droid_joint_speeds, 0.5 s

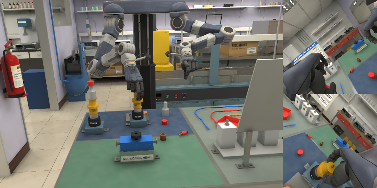R joints 37 37 -62 98 20 -78 22, 535 -132 151, 0 -1 -100, 98 18 0, 39, tips 15 20 124, 23 74 125, 6 73 125, -10 40 64, -22 40 57. L joints 59 72 -120 121 -15 -58 93, 491 127 212, 51 -10 -85, -84 17 -52, 34, tips 15 -13 109, 15 -81 110, 6 -43 74, -10 -40 66, -22 -39 59. Torso joints 706. Base. Camera 1572 -254 488, -94 13 -30, 14 99 -3

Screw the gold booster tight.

[0.03, 0.42, 0.07, -0.64, 1.57, 0.00, -2.18, 0.59, 0.000, 0.000, 0.000, 0.000, 0.000, 0.000, 0.000, 0.000, 0.000, 0.000, 0.002, 0.003, 0.001, -0.003, 0.003, 0.00, 0.00, 0.00, 0.00, 0.00, 0.00, 0.00, 0.64, 0.000, 0.000, 0.000, 0.000, 0.000, 0.000, 0.000, 0.000, 0.000, 0.000, 0.000, 0.000, 0.000, 0.000, 0.000, 0.000, 0.000, 0.000, 0.000]
